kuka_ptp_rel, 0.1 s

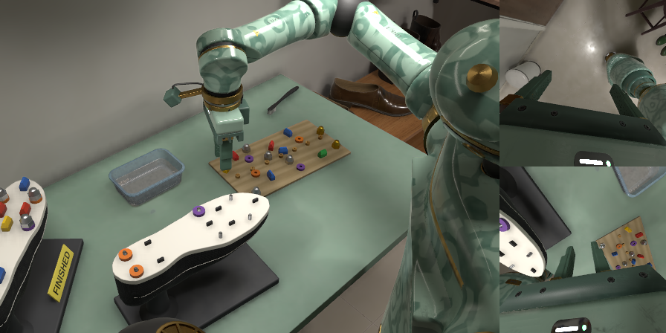R joints 115 51 -99 110 -115 107 -6, 480 -232 179, 0 1 -100, 50 -87 -1, 31. L joints 126 13 70 109 23 116 14, 202 580 300, 0 0 -100, 0 -100 0, 110. Torso joints 258. Base. Camera 273 466 787, 16 -74 -66, -97 -23 2

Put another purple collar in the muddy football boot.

R: PTP_REL {A1 -1.00, A2 2.65, A3 -0.43, A4 0.30, A5 -1.13, A6 -0.84, A7 2.15}
